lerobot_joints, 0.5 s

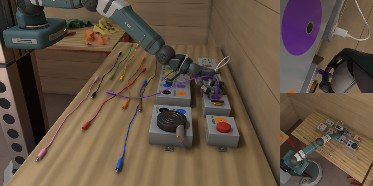R joints 19 78 49 -17 -73, 863 -300 64, 47 -77 -43, 86 52 2, 0, tips 17 37 106, 18 58 108, 6 45 63. Torso joints 681. Base. Camera 689 -1125 481, -11 88 -46, 99 12 0
{"j1.pos": 18.7, "j2.pos": 77.9, "j3.pos": 49.0, "j4.pos": -17.4, "j5.pos": -72.8, "grip.pos": 0, "thumb_x.pos": 17.4, "thumb_y.pos": 37.3, "thumb_z.pos": 105.7, "index_x.pos": 18.3, "index_y.pos": 58.1, "index_z.pos": 108.1, "middle_x.pos": 6.5, "middle_y.pos": 45.4, "middle_z.pos": 62.9, "t1.pos": 681.4, "forward.pos": 0.0, "left.pos": 0.0, "turn_left.pos": 0.0}

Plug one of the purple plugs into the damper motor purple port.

{"j1.pos": 18.7, "j2.pos": 79.1, "j3.pos": 47.5, "j4.pos": -16.8, "j5.pos": -72.9, "grip.pos": 0, "thumb_x.pos": 20.5, "thumb_y.pos": 50.8, "thumb_z.pos": 97.9, "index_x.pos": 21.1, "index_y.pos": 45.1, "index_z.pos": 100.7, "middle_x.pos": 6.5, "middle_y.pos": 45.0, "middle_z.pos": 62.9, "t1.pos": 681.1, "forward.pos": 0.0, "left.pos": 0.0, "turn_left.pos": 0.0}
